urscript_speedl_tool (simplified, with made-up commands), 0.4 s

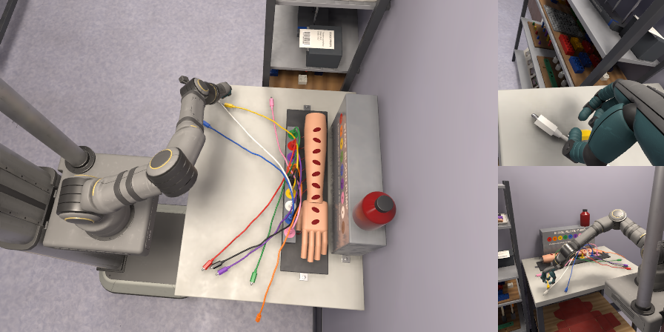R -108 1037 637, -15 98 13, 81 4 58, 6, tips 15 26 90, 15 52 91, 5 37 64. Base. Camera 1901, -1 94 35, 100 1 0

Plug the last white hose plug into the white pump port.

speedl(in_tool([-0.001, 0.000, 0.024, -0.01, -0.04, -0.01]), a=5)
rq_move(238)
set_thumb([0.000, 0.000, 0.000])
set_index([0.000, 0.000, 0.000])
set_middle([0.000, -0.002, -0.001])
set_base([0.000, 0.000, 0.000])
